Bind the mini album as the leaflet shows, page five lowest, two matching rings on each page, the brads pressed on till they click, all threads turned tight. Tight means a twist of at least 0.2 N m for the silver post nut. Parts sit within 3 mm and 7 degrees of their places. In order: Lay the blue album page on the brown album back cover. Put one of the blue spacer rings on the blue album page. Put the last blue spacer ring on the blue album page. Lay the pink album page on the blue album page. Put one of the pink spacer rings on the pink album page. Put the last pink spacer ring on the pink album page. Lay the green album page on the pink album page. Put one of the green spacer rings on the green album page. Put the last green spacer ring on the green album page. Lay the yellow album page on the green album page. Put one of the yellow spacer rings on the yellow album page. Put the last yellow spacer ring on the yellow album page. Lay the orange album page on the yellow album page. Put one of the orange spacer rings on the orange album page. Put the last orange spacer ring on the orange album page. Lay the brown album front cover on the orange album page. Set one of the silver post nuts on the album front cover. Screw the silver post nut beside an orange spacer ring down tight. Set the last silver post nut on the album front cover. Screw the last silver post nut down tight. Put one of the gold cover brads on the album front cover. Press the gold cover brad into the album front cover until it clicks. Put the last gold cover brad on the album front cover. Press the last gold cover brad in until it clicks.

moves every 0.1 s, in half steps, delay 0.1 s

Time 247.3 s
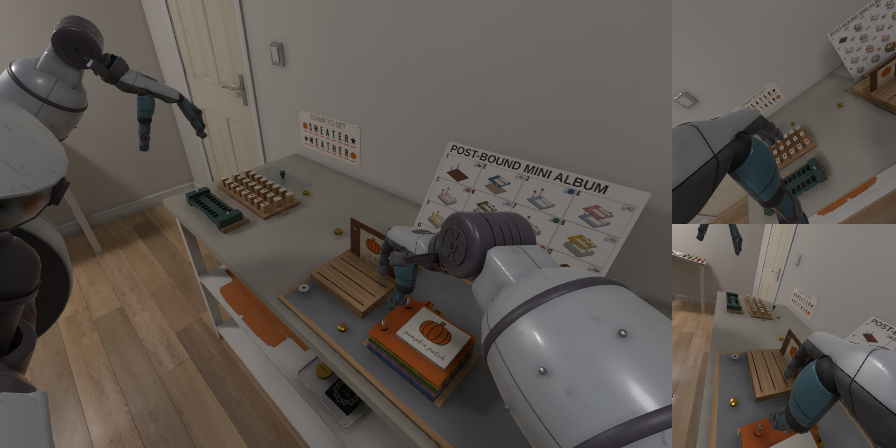C533 R523610369473595512495486599032t521523653i521595655m509554593e556574224 L396570460500600500424500436119t521514652i530370654m506370654e292589424

R511478520502526516500t500509500i501489500
R508478521503526517500t500509500i501489500
R508480521503526517500t500510500i501489500e500490500
R510482522503524517500t500510500i501493500
R511484520502524516500t500503500i501495500
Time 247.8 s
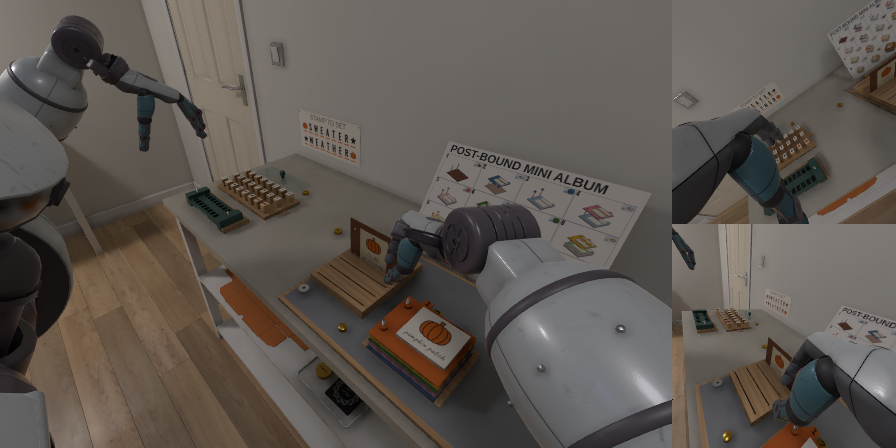C533 R525605374462590521520486597010t521536653i523579655m509554593e556573224 L396570460500600500423500436119t521514652i530370654m506370654e292589424

R508486521502526516500t500503500i500497500
R508492521502526516500t500503499i500497499
R508496521503526517500t501514496i502487496m500500497
R509500519503526517500t500502500i500499500m499500500
R509502519503526517500t501505499i501496499m500500499
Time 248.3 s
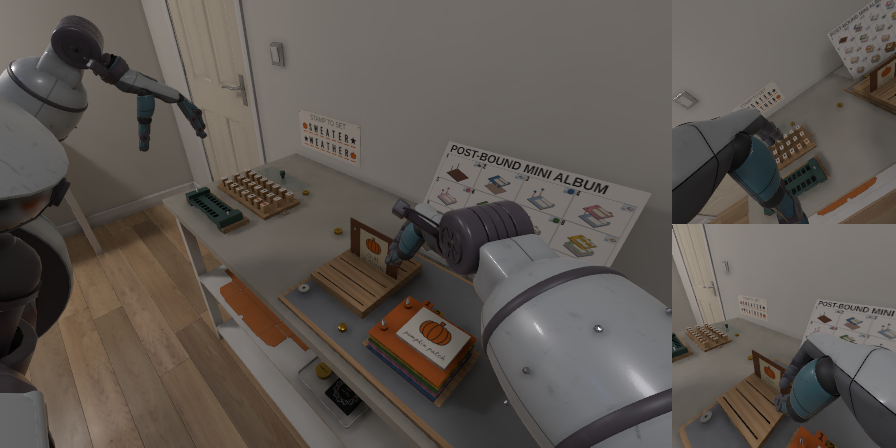C533 R527602380455583533544489589000t522546651i525569653m509554591e556573225 L396570460500600500424500436119t521514652i530370654m506370654e292589424

R508504521502526516500t501512496i502489496m500500497e502500505
R506504520502526516500t500499501i500502501m500500501e502500510
R506504520502524516500t499493502i498508503e503504508
R508506521503526517500i498509503e502510510
R508504521503526517500
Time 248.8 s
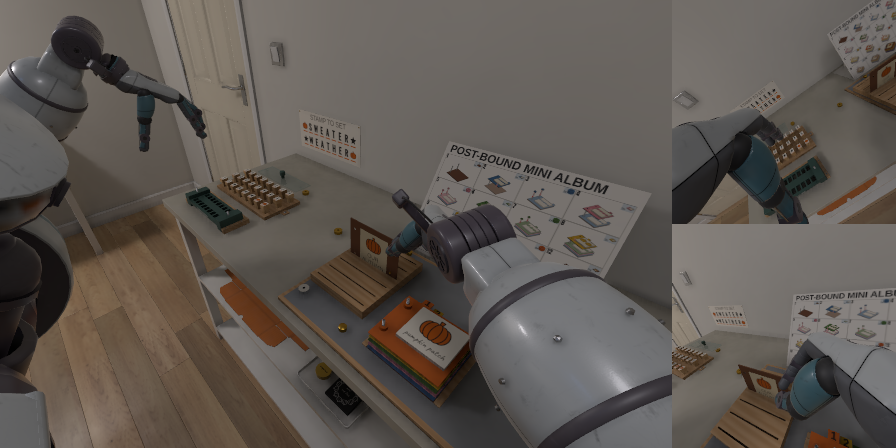C533 R529603386452575545565496576001t521542653i524574655m508554593e557574228 L396570460500600500424500436119t521514652i530370654m506370654e292589424

R506506520502526516500
R506506520502526516500
R508506521502526516500
R509506519502524516500
R507504519502524516500
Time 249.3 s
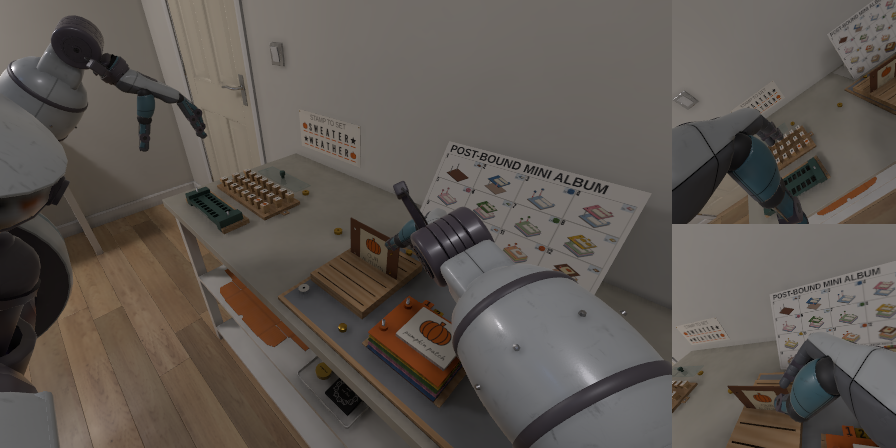C533 R531604392452567557580506560004t521541653i524575655m508554593e558578232 L396570460500600500424500436119t521514652i530370654m506370654e292589424

R503504517502522514500
R502502514501518512500e503506517
R503502512500514509500e503502512
R503502508501510507500
R502500505501506503500
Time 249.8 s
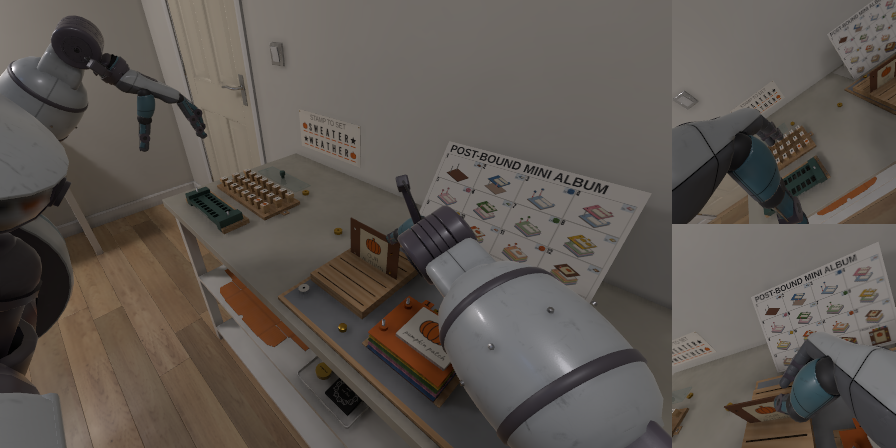C533 R532604396455561565587514547004t521541653i524575655m508554593e558580236 L396570460500600500424500436119t521514652i530370654m506370654e292589424

hold
hold
hold
R499518502
R498532505
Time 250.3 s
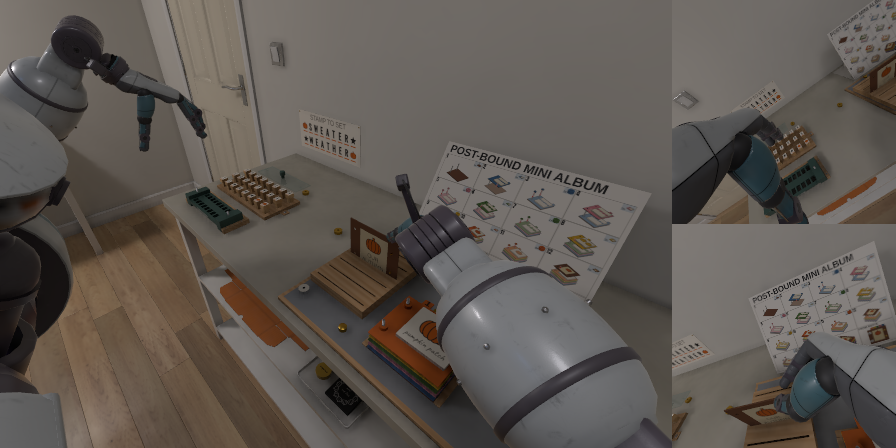C533 R533604396456561565588514546004t521541653i524575655m508554593e558581236 L396570460500600500424500436119t521514652i530370654m506370654e292589424

R498538504
R499530502
R500520500
hold
hold
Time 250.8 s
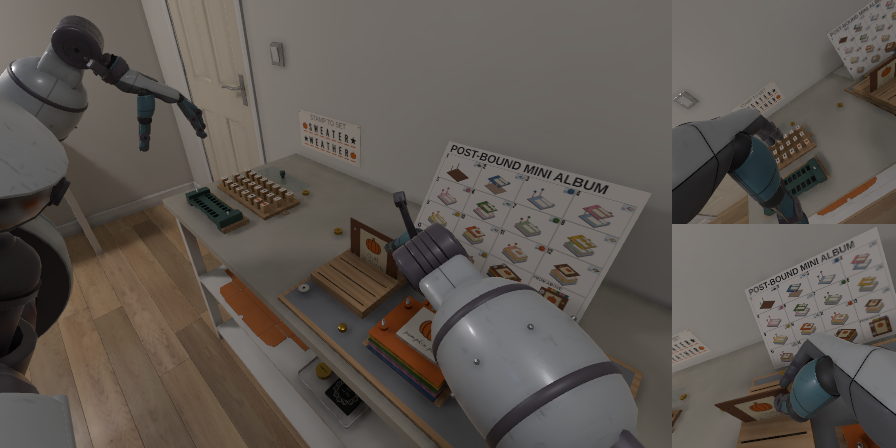C533 R532612397456561565588514546004t521541653i524575655m508554593e558585236 L396570460500600500424500436119t521514652i530370654m506370654e292589424

hold
Rt500503500i500496500
Rt500505500i501495500
Ri501494500
Rt500504500i501494500
Rt500504500i500494500
Rt500504500i500495500
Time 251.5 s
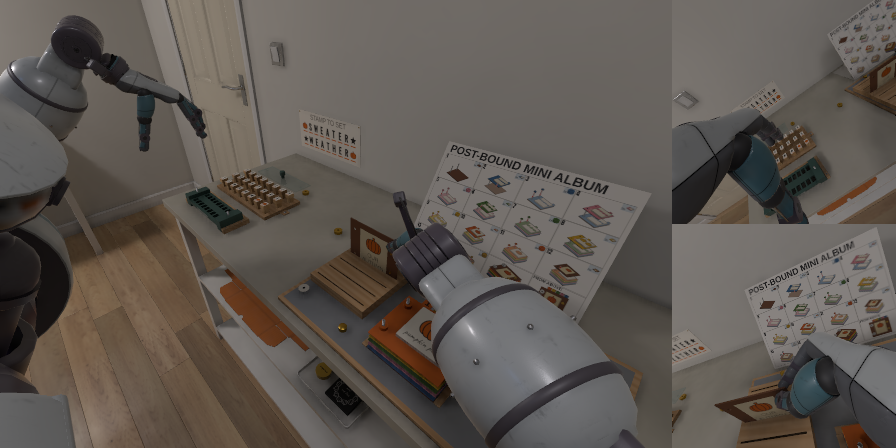C533 R532612397456561565588514546000t521546653i525569655m508554593e558585236 L396570460500600500424500436119t521514652i530370654m506370654e292589424

Rt500500499i500498499
Rt501507498i502492497m500500498
Rt502514495i503485494m500499496
Rt502519493i503481492
Ri503482493m500500496
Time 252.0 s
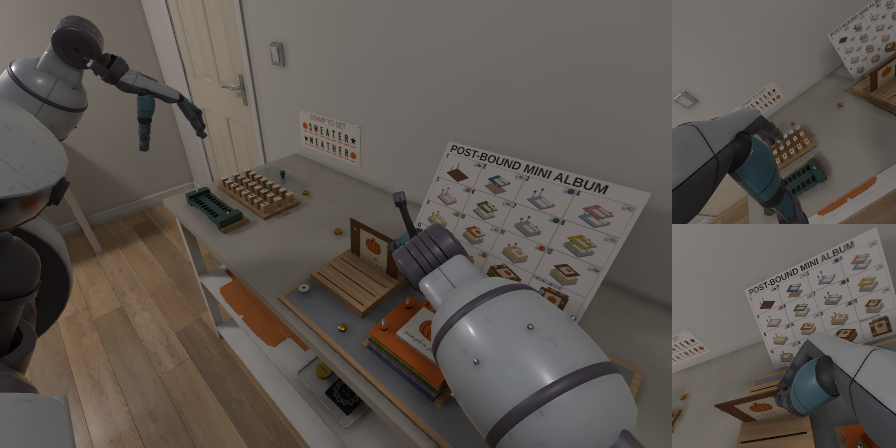C533 R532612397456561565588514546000t522548653i526566655m508554590e558585236 L396570460500600500424500436119t521514652i530370654m506370654e292589424

R500490500t502517494m500500496
R500470500i503482493m500500496e503480499
R504444495m500500496e503464499
R509422489e502456490
R521412479499500502500t503517494m501500496e499456478
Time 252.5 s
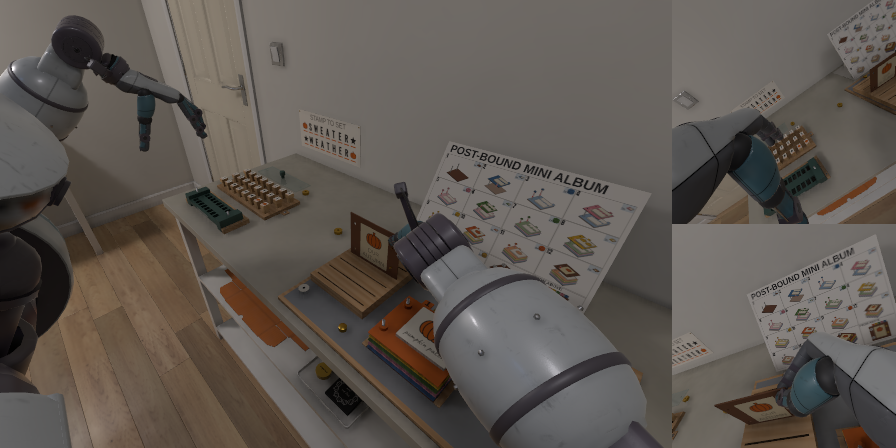C533 R533604397456561565588514546000t521548653i525565655m508554584e559579236 L396570460500600500424500436119t521514652i530370654m506370654e292589424

R535412467e494454469
R552428453497500503500m500500497
R568454443493500506500m500501498
R579474437491500509500
R584486435490500513500m500502498
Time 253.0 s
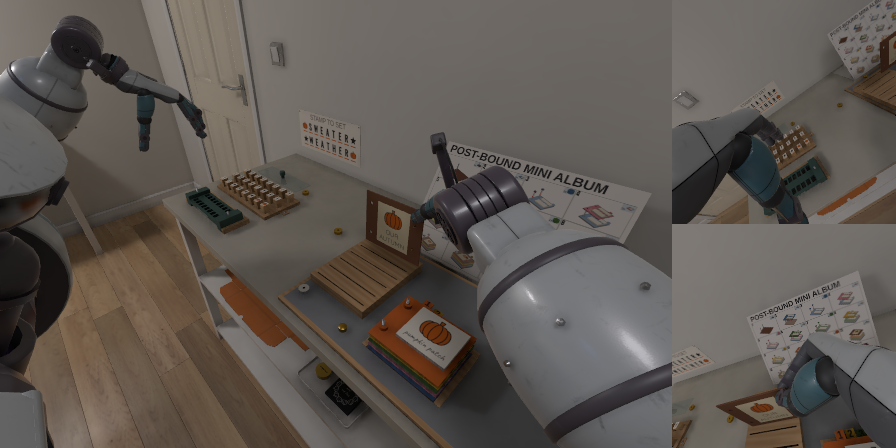C533 R545586385454562563587518545000t521548653i525565655m509555580e556571224 L396570460500600500424500436119t521514652i530370654m506370654e292589424

R579492437486500516500e487488457
R569496445480500520500e493484477
R552500462476500524500e501484503
R531506479472500527500
R516510490471500526500
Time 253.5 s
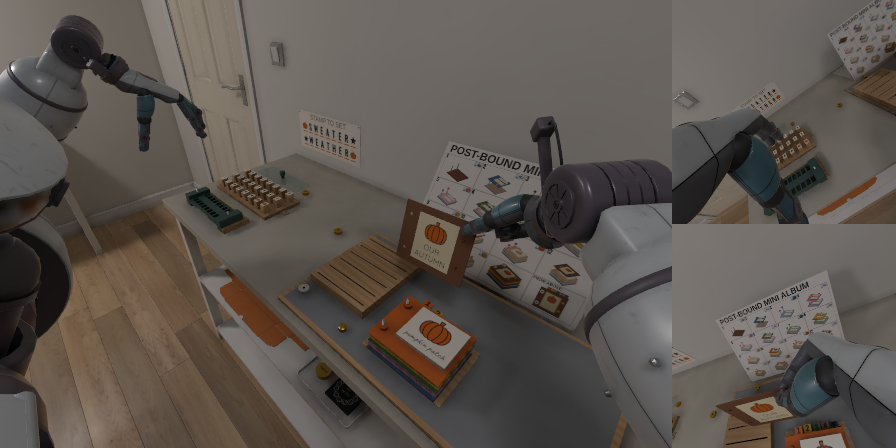C533 R562585371443562554582540541000t521548653i525565655m509556578e555568220 L396570459500600500424500436119t521514652i530370654m506370654e292589425

R510514493471500524500
R510516493473500525500
R509518489472502527500
R508520488472502527500
R508524488473500525500
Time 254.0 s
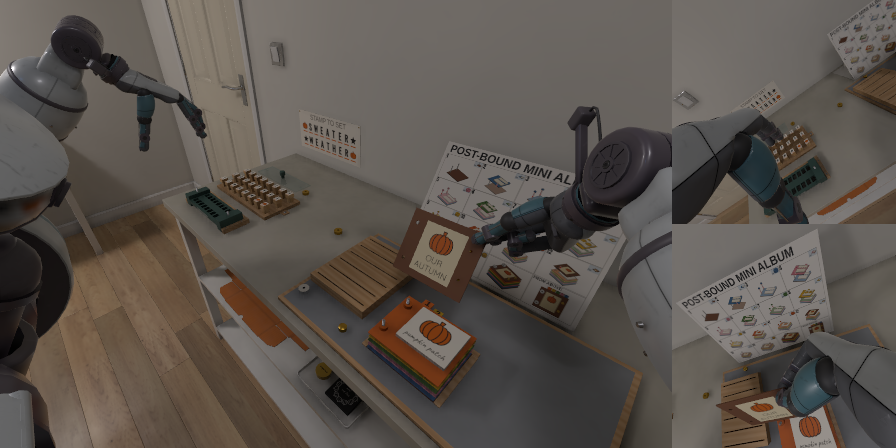C533 R564589368428557540569568527000t521548653i525565655m509556578e557567230 L396570460500600500424500436119t521514652i530370654m506370654e292589425

R506526487473500525500e508492541
R505528485471500526500
R503528484473500525500
R502534481473500525500
R500534480473500525500
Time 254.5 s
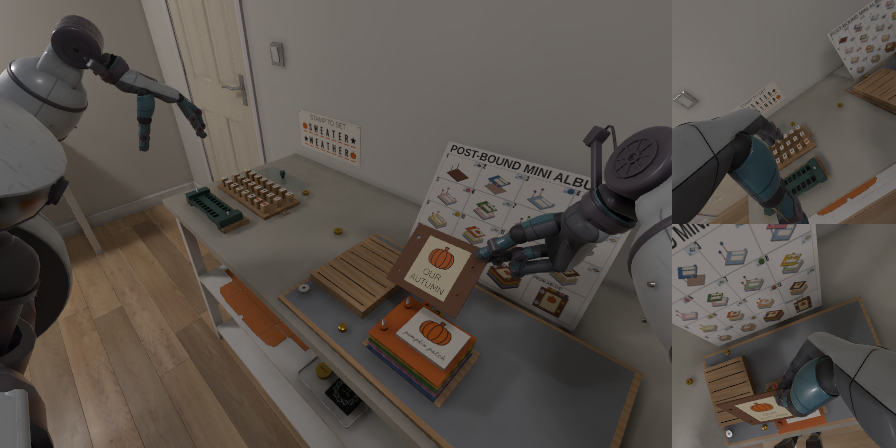C533 R564595364417548529552585510000t521548653i525565655m509556578e559567237 L396570460500600500424500436119t521514652i530370654m506370654e292589424

R499534478472500527500
R497536477472500527500
R495538476472500527500e503510528
R493540473473500525500e503510519
R489540471473500525500
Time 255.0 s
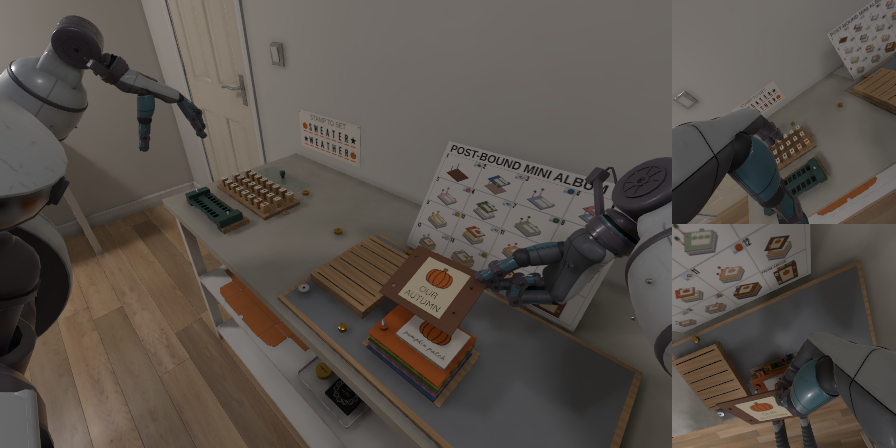C533 R563604357407531519528595485000t521548653i525565655m509556578e560571245 L396570460500600500424500436119t521514652i530370654m506370654e292589424

R490540469473500525500
R491534472476500524500
R492530474480500520500
R491520481485500513500
R494512489492500507500
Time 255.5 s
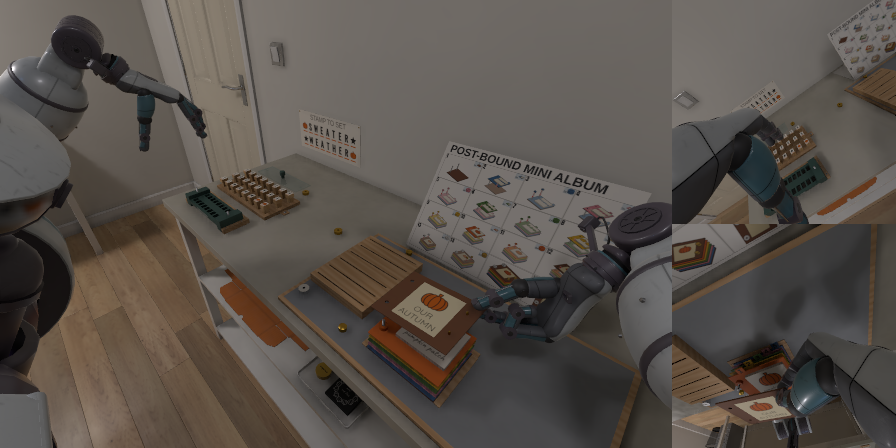C533 R560612349402515515509593465000t521548653i525565655m509556578e560576247 L396570460500600500423500436119t521514652i530370654m506370654e292589425

hold
hold
R499500502500498500500
R500500500
R500500500
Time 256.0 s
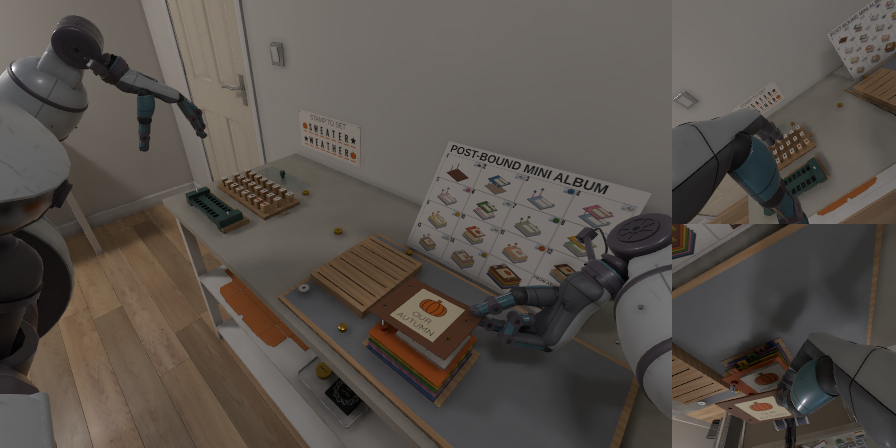C533 R560613348402513515507593463000t521548653i525565655m509556578e560576247 L396570460500600500424500436119t521514652i530370654m506370654e292590425

R499504502499500497500
R498514504499500493500
R499520506500498489500
R499522506500498489500
R498516505500500491500
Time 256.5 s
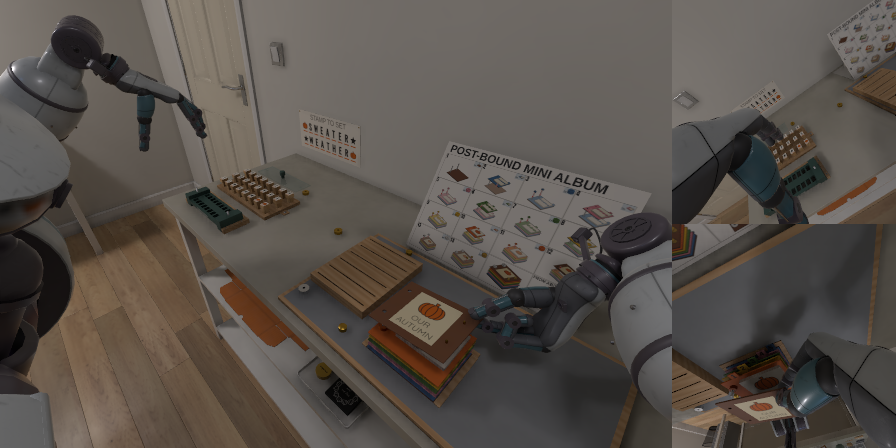C533 R560616349403518514512592463000t521548653i525565655m509556578e560577248 L396570460500600500424500436119t521514652i530370654m506370654e292589425

R499508502500500496500
hold
hold
hold
R499502502
R497504501
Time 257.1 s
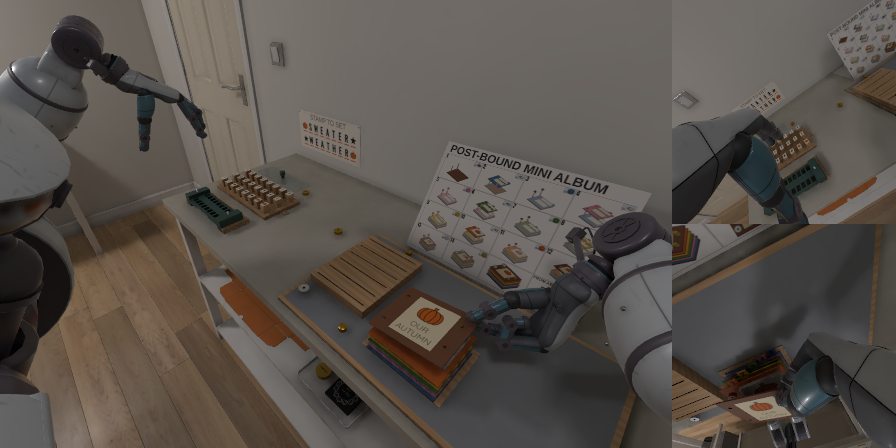C533 R560618350403521513515592463000t521548653i525565655m509556578e560577248 L396570460500600500424500436119t521514652i530370654m506370654e292589425

R498508499t504517494
R500508500
R500508500
Re498494499
R500504500
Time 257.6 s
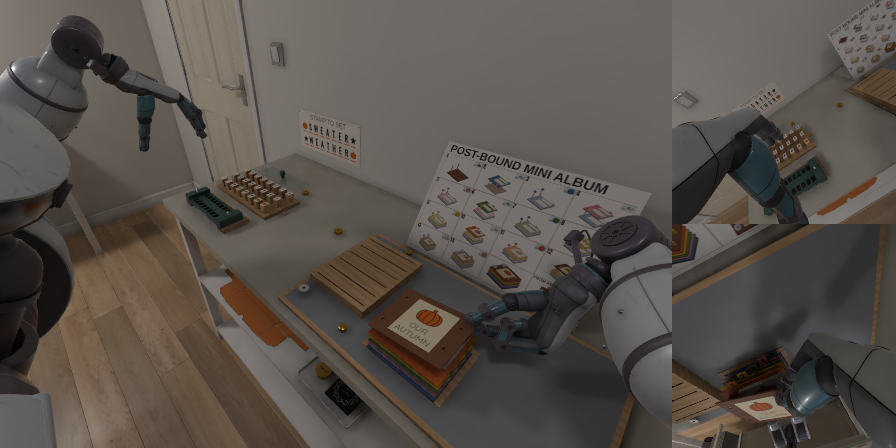C533 R559620350403521513515592463000t521548653i525565655m509556578e560577248 L396570460500600500424500436119t521514652i530370654m506370654e292589424

R502502501
R500508500
R500506500
R500506500
hold
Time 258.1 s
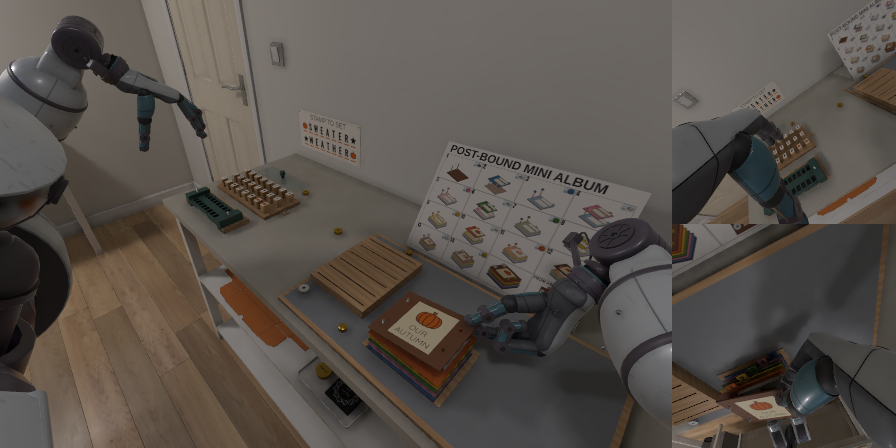C533 R559621350403521513515592463000t522548653i525565655m509556578e560577248 L396570460500600500424500436119t521514652i530370654m506370654e292589424

hold
hold
R505500498t502509497i502491497
R512498497t499500500i500499500
R526494496t500499500i500501500
R540486494
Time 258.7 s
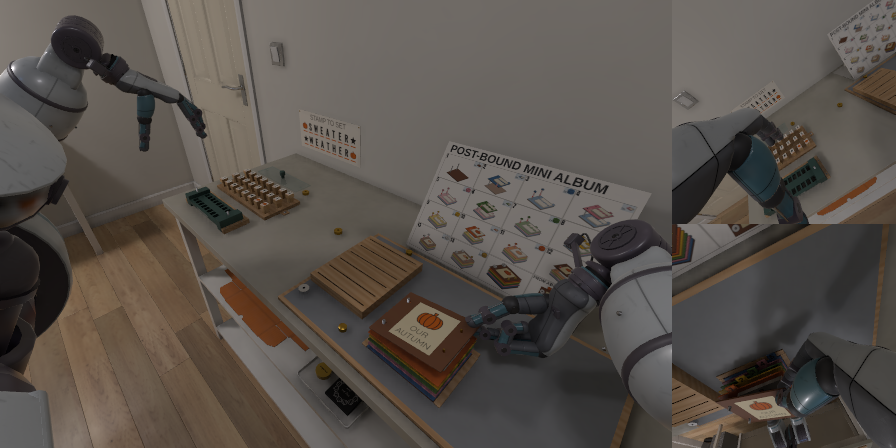C533 R561621350403521513515592463000t521547653i525567655m509556578e560577249 L396570460500600500424500436119t521514652i530370654m506370654e292589424

R540464494t501500499i500500499
R530444496t501499500i500501500
R518442499t500497500i499505500m500499505e501470507
R509458500i499505500m500498509e500468504
R504478500m500498509e499478502
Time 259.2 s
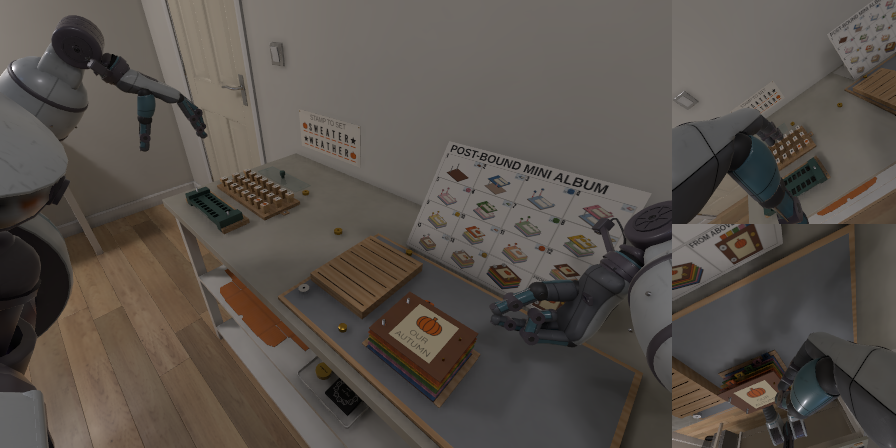C533 R569610348403521514515592463000t522545653i524569655m509555581e560571251 L396570460500600500423500436119t521514652i530370654m506370654e292589424

Rm500498506
Rm500499504
Rm500500503
Ri500501500
R500500500t500494502i500509502m499500506
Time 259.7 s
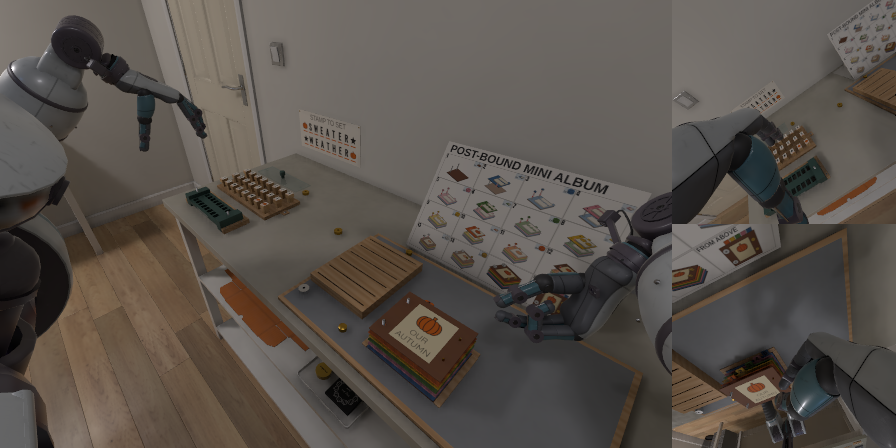C533 R569609348403521514515592463000t521544653i524572655m509553590e560570251 L396570460500600500424500436119t521514652i530370654m506370654e292589424

Rt499477504i501528504m498506528
Rt500460503i506545502m498534554
Rt501454499i505540499m499563556
Rt501462495i507531495m502563534
Ri505516496m502545510
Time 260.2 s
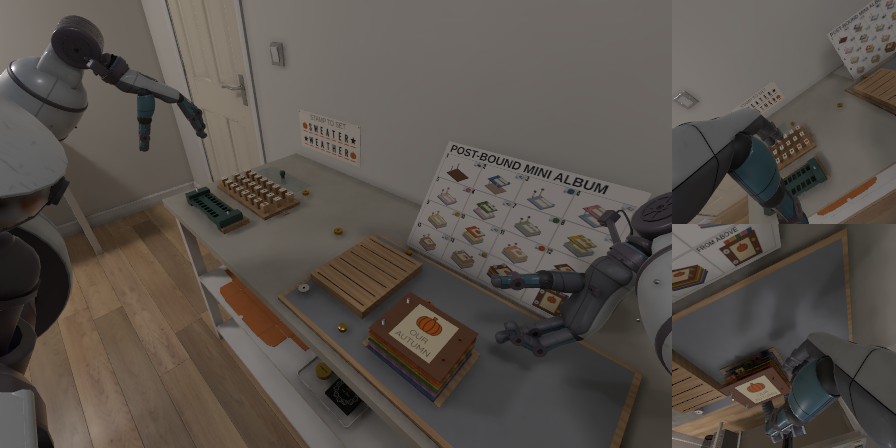C533 R569609348403521513515592463099t522496655i530621656m507608654e560570251 L396570460500600500424500436119t521514652i530370654m506370654e292589424

Rm502523500
Rt500497499i502503499
hold
Rm500501500
R499502497503496499500t500509502i500497501m500496500
R501504494506492496500t500512502i500493501m500492500
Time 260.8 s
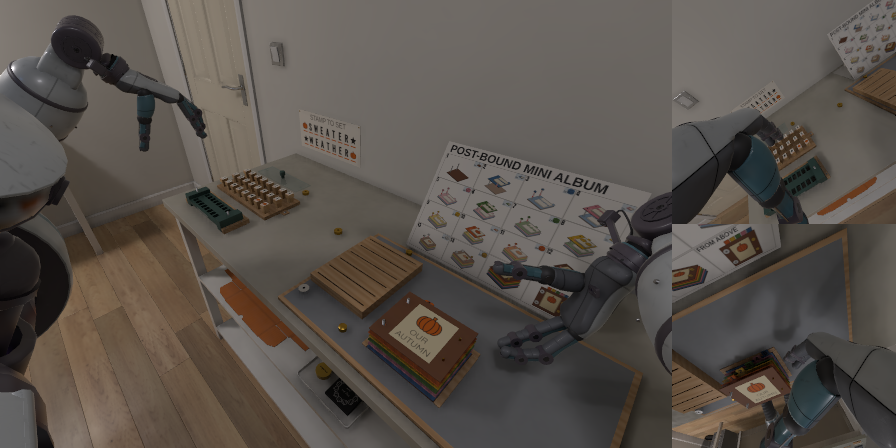C533 R569609348403521513515592463119t522486652i533630654m509630654e560570251 L396570460500600500424500436119t521514652i530370654m506370654e292589424

R501506487511486494500t500514501i500490501m500490500e498494486
R500506480517478492500t500512500i500490500m500489500e497480481
R500506476520474489500t500510500i500490500m500489500e499482478
R501508474522472490500t499509500i500490500m500489500e497492472
R501508474522472490500t500510500i500489500m500489500
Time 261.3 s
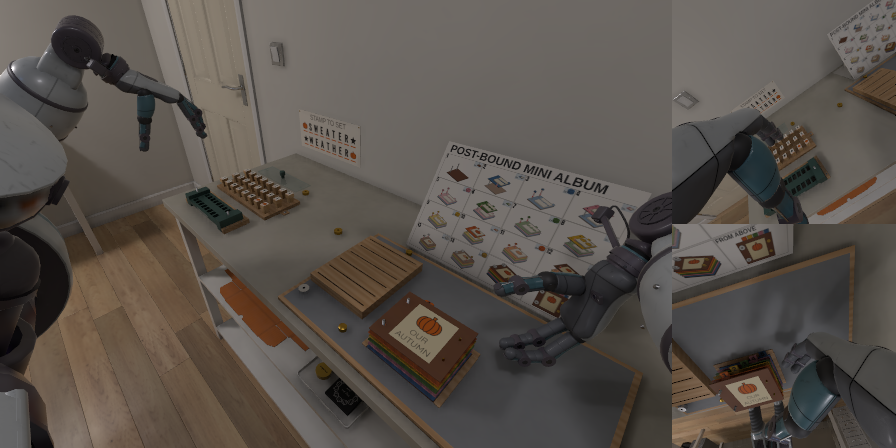C533 R569610344403526501525594477091t522504653i533616655m509616654e560568248 L396570460500600500424500436119t521514652i530370654m506370654e292589424

R500508476523472488500t500511500i500490500m500489500
R499510473523472488500t500510500i500490500m500489500
R497508472522472490500t500509500i500490500m500489500
R499508473522472490500t500508500i500489500m500489500
R498508475522472490500t500508500i500489500m500489500
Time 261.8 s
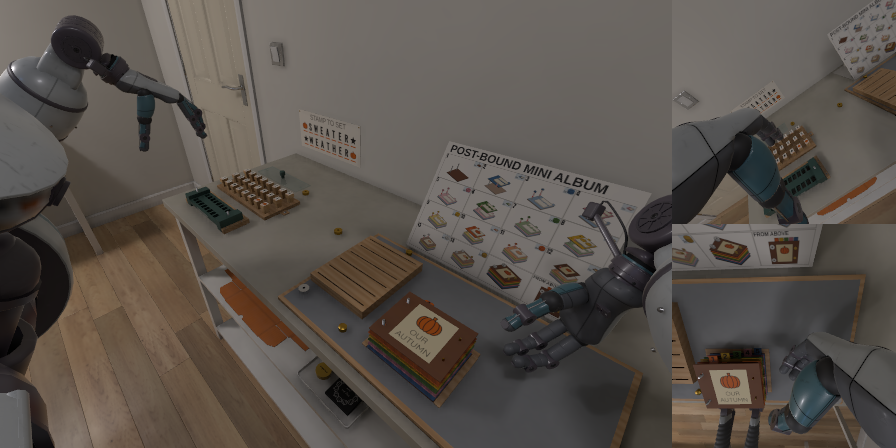C533 R569613335409537482537593507057t521520654i533598655m509597655e559569239 L396570460500600500424500436119t521514652i530370654m506370654e292589424

R499508473522472490500t500508500i500493500m500495500
R497508472523472488500t500502500i500494500m500495500
R497508472523472488500t500503500i500496500m500496500e492498459
R497508472522472490500t500501499m500498499
R498508471522472490500t500508498i500495499m500496499
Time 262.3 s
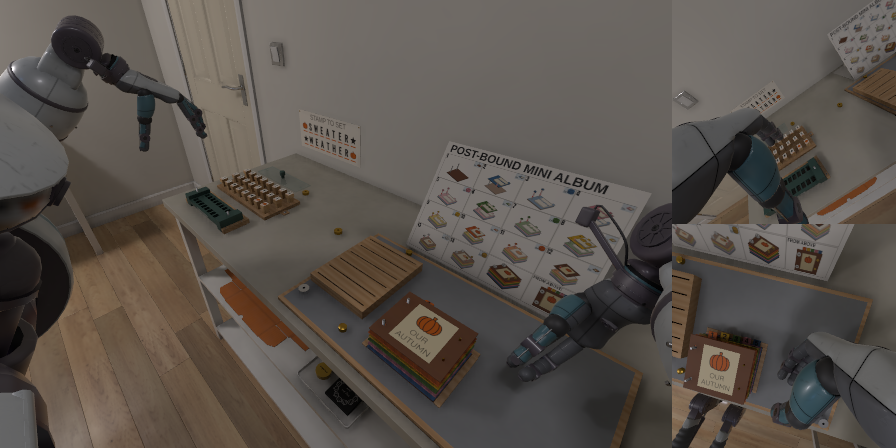C533 R569616328420551468540585535039t522527654i533587655m509587655e557570229 L396570460500600500423500436119t521514652i530370654m506370654e292589424

R497508472524472491500t500501500i500499500m501500500
R498508471524472491500t500505499i500497499m500498500
R498508471522472490500t500498501i500502500m500501501
R498508471522472490500
R497508472522472490500
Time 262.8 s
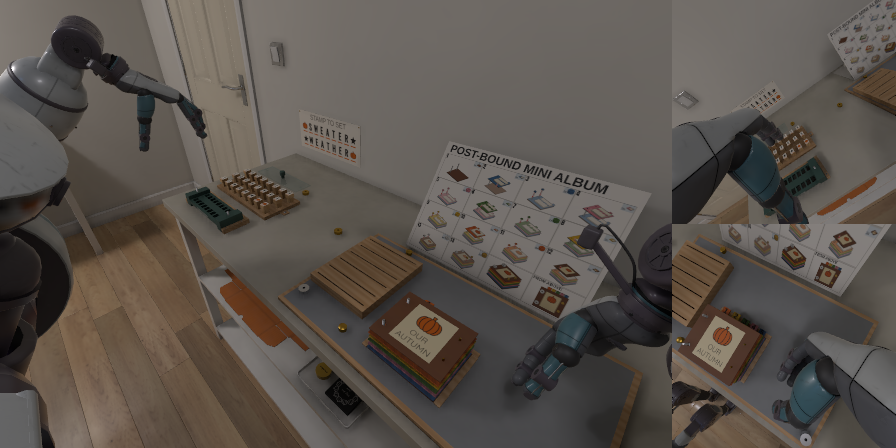C533 R569619320435565461535571561033t522532653i533585654m509586654e554572218 L396570460500600500423500436119t521514652i530370654m506370654e292589424

R495508472522472490500
R496508470522472490500
R497508468522472490500
R497508468522472490500
R497510468522472490500
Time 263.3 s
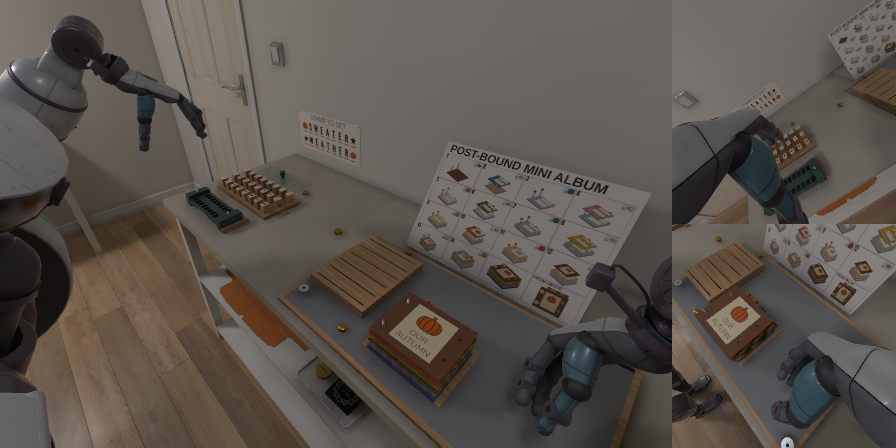C533 R569622312452579461522554581036t521530653i533586654m509586655e549574205 L396570460500600500423500436119t521514652i530370654m506370654e292589424

R498508471524472491500
R496510470524472491500
R497510468522472490500
R498508466522472490500
R497508468522472490500
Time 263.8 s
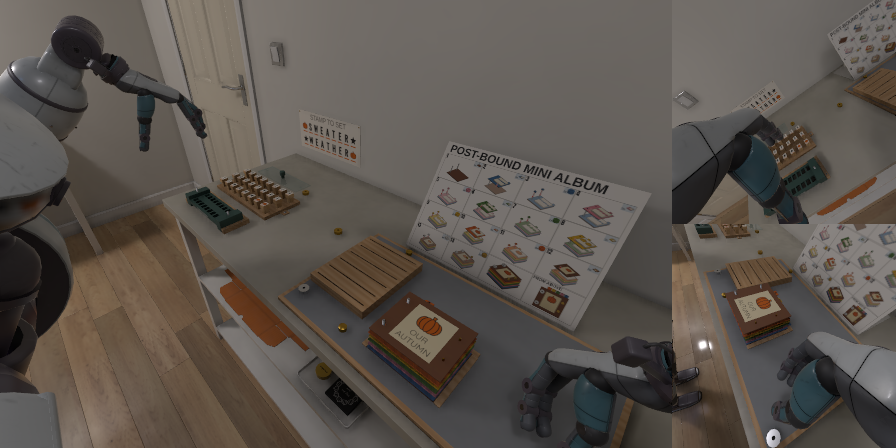C533 R569625305470590468503534594036t521530653i533586654m509586655e542575193 L396570460500600500424500436119t521514652i530370654m506370654e292589424

R497510468522472490500
R497510468522472490500
R498510466522472490500
R498510466522472490500
R496512465522472490500
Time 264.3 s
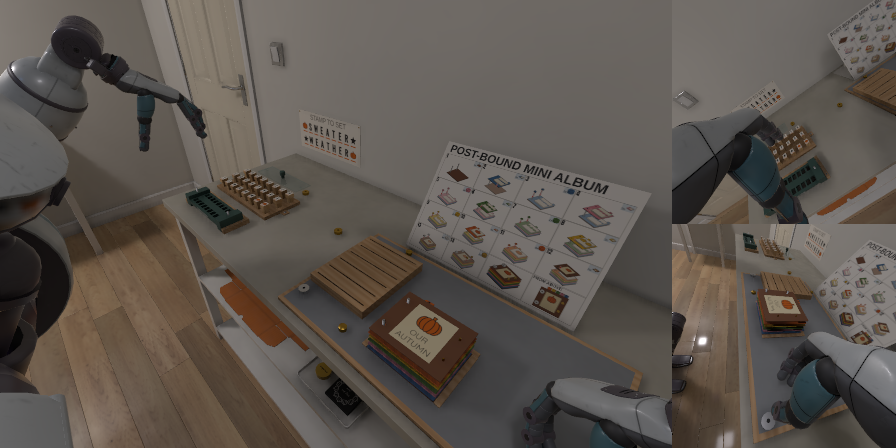C533 R569627297484597480483518597036t521530653i533586654m509586655e536575183 L396570460500600500423500436119t521514652i530370654m506370654e292589424

R498510466524472491500
R498510466522472490500
R498510471519474491500
R499508478516480494500
R499506482511486496500
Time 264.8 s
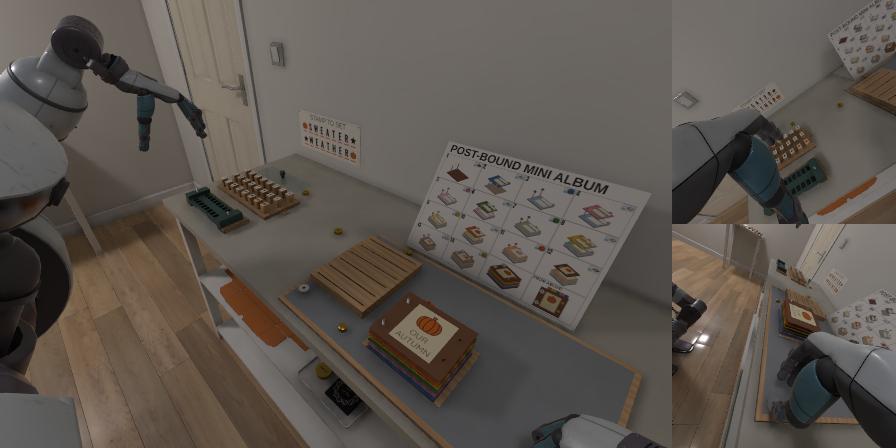C533 R568630289497600499458500591036t521530653i533586654m509586655e526573172 L396570460500600500424500436119t521514652i530370654m506370654e292589424

R500504489506490496500
hold
hold
hold
R503514499
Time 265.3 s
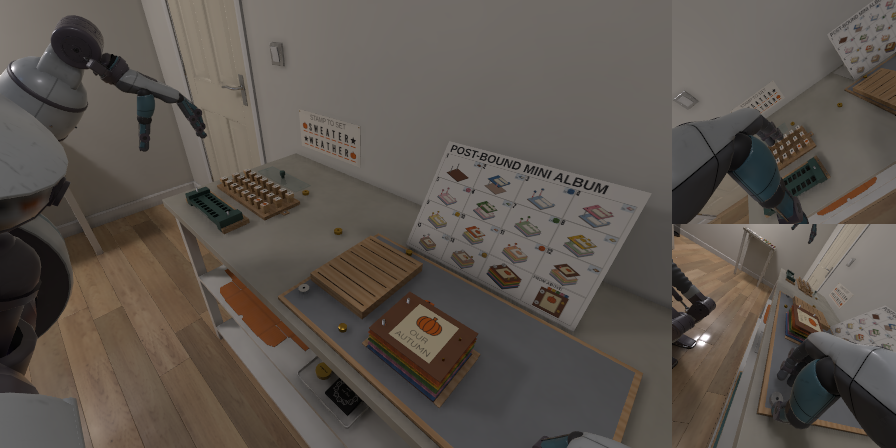C533 R569631287499600503453497588036t521530653i533586654m509586655e525572171 L396570460500600500424500436119t521514652i530370654m506370654e292589424

R507528499
R506532501
R503526499
R500514500
hold
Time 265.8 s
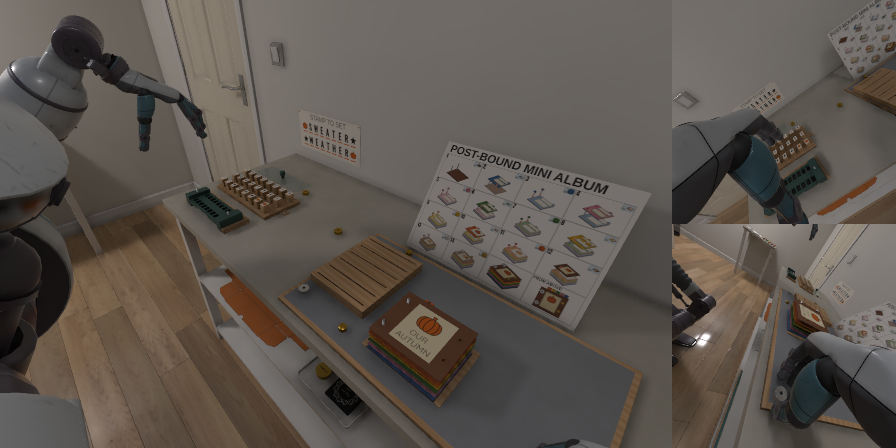C533 R570637287499600502453497588036t521530653i533586654m509586655e526573172 L396570460500600500424500436119t521514652i530370654m506370654e292589424

R500500500
hold
Rt500502500i500499500m500498500
Rt500506500i500496500m500494500
hold
Rt500505500i500496500m500494500
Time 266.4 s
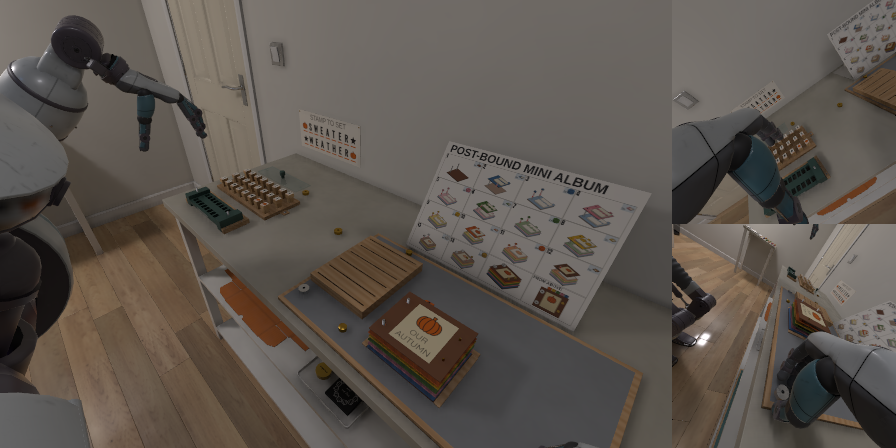C533 R570637287499600502453497588032t522532653i533585654m509584655e526573172 L396570460500600500424500436119t521514652i530370654m506370654e292589424

Rt500504500i500496500m500494500
Rt500504500i500496500m500494500
Rt500504500i500496500m500494500
Rt499500500i500496500m500499500
Ri500496500
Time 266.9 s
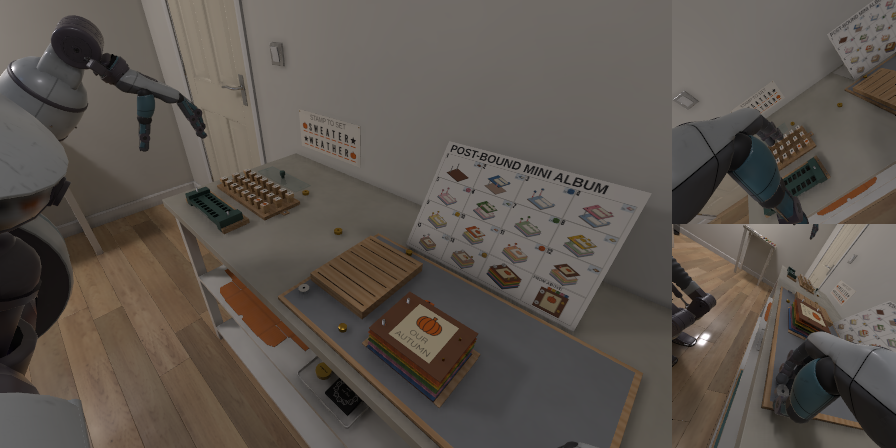C533 R570637287499600502453497588019t522538654i533579654m509576655e526573172 L396570460500600500424500436119t521514652i530370654m506370654e292589424

Ri500495500m500500499
Rt501508498i500499499m500495498
Rt502514497i500498499m500493498
Rt502515496i499497498
Rt501512497m499493498
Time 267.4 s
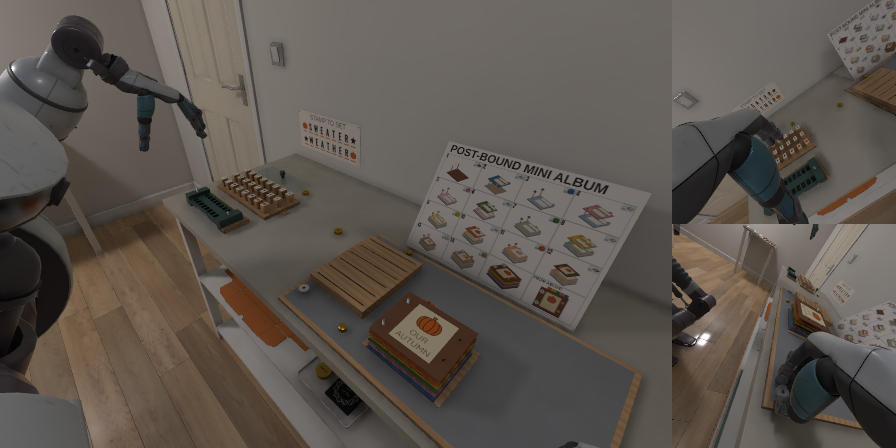C533 R570637287499600502453497588016t522539653i534577654m509575655e526573172 L396570460500600500424500436119t521514652i530370654m506370654e292589424

Ri499495498m499493497
hold
Rt500511497
hold
hold
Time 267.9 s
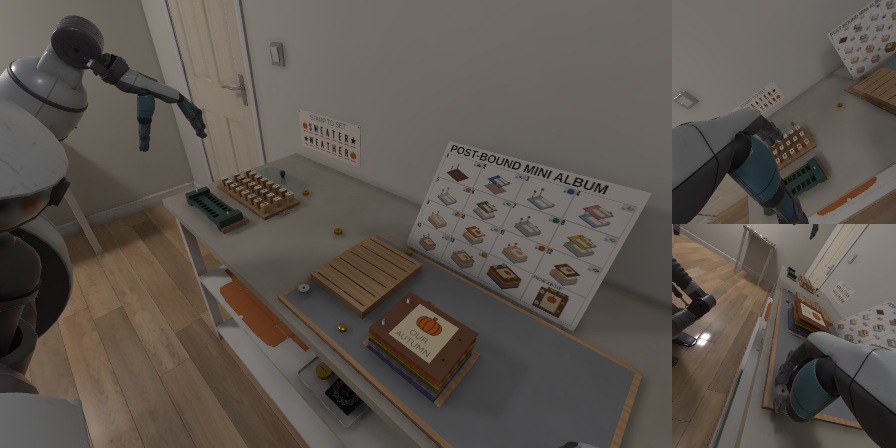C533 R570637287499600502453497588015t522540653i534576654m509574655e526573172 L396570460500600500424500436119t521514652i530370654m506370654e292589424

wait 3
R499480502
R498458505
R492438518
R485428533
R479426552
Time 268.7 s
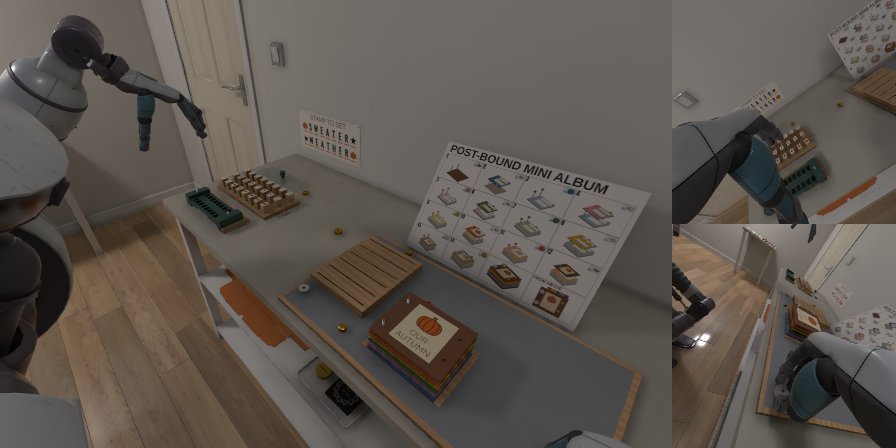C533 R568628290499600503453497588015t522540653i534576654m509574655e527573173 L396570460500600500424500436119t521514652i530370654m506370654e292589424

R472434566
R466458581e541500545
R461482590
R459494596t499512496i499495499
R459500596t499514496i499494499m500492497
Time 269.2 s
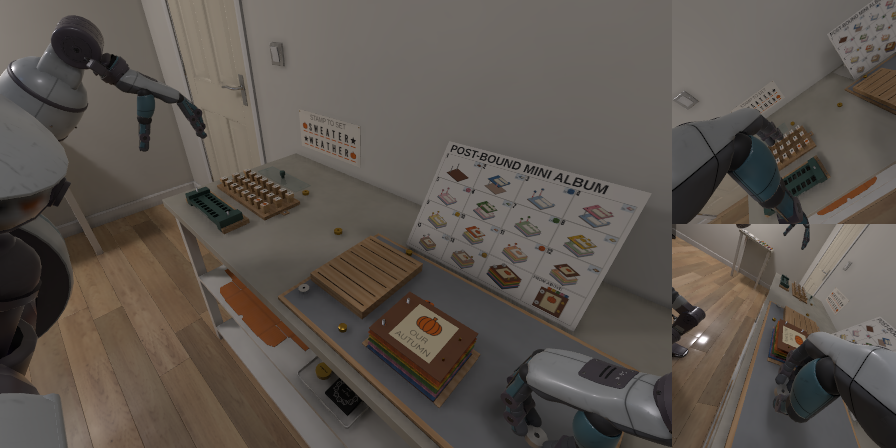C533 R560616309499600502453498588015t522540653i534576654m509574655e537574185 L396570460500600500424500436119t521514652i530370654m506370654e292589424

R459500596502500501500t499515495
R459500596t499516495i499493498m500491496e541506565
R457500595e539502568
R458500593e538502572
R460500594e537504583
